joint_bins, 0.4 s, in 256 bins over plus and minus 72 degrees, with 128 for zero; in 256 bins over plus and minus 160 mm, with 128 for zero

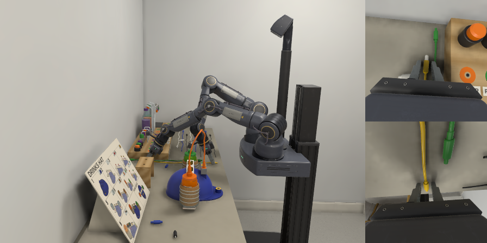R joints 0 61 19 105 -35 54 48, 331 -69 16, -43 -1 -90, 3 -100 0, 26. L joints -33 91 -33 42 -7 29 40, 728 -58 16, 57 2 -82, 3 -100 0, 26. Torso joints 529. Base. Camera 436 1700 648, 4 -98 -22, -100 -5 2

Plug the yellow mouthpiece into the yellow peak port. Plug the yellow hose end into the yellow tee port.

128 128 128 128 128 128 128 1 128 128 128 128 128 128 128 0 128 128 128 128
